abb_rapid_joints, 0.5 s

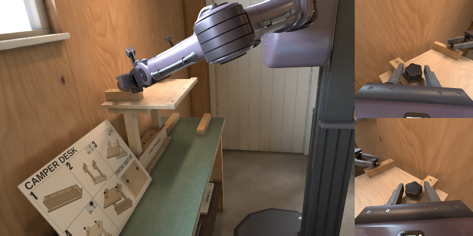R joints 37 56 -44 103 -25 -1 -118, 629 -129 386, 67 67 -31, 71 -71 0, 50. L joints 79 64 -101 104 1 2 -101, 626 128 387, 68 -67 -30, -71 -71 0, 51. Torso joints 801. Base. Camera 166 986 609, 29 -88 -37, -96 -27 -9
T_ROB_R: MoveAbsJ [36.6,55.8,-43.7,102.7,-24.7,-0.7,-118.2], vmax, fine, tool0;
T_ROB_R: g_MoveTo 50.4;
T_ROB_L: MoveAbsJ [79.2,63.6,-100.7,104.4,0.5,1.9,-101.1], vmax, fine, tool0;
T_ROB_L: g_MoveTo 50.5;
Set_torso [800.8];
Set_base [0.0,0.0,0.0];

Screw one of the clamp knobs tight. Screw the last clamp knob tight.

T_ROB_R: MoveAbsJ [47.0,53.7,-46.0,101.2,-41.9,-7.3,-111.8], vmax, fine, tool0;
T_ROB_L: MoveAbsJ [87.5,60.8,-99.6,103.8,-19.7,-0.2,-94.6], vmax, fine, tool0;
Set_base [-0.1,0.1,0.0];
